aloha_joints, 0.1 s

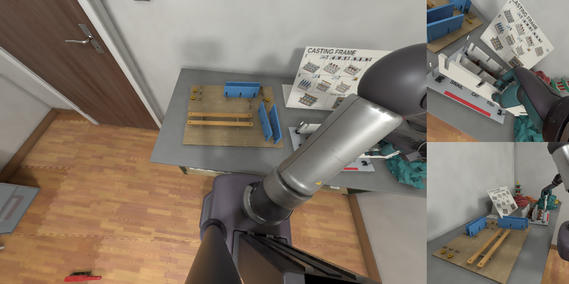R joints 32 31 -55 98 66 76 -116, 299 -392 169, 1 -3 -100, 99 13 0, 3, tips 15 37 124, 23 55 126, 6 55 125, -10 43 56, -22 42 51. Torso joints 606. Base. Camera 3 161 671, 44 6 -90, 14 -99 0
[0.557, 0.543, -0.962, 1.714, 1.147, 1.331, -2.022, 0.04, 0.015, 0.037, 0.124, 0.023, 0.055, 0.126, 0.006, 0.055, 0.125, -0.010, 0.043, 0.056, -0.022, 0.042, 0.051, 0.606, 0.000, 0.000, 0.000]

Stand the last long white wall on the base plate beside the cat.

[0.592, 0.630, -0.914, 1.771, 1.242, 1.270, -2.138, 0.00, 0.018, 0.049, 0.120, 0.021, 0.046, 0.122, 0.006, 0.050, 0.123, -0.010, 0.043, 0.055, -0.021, 0.041, 0.051, 0.606, 0.000, 0.000, 0.001]
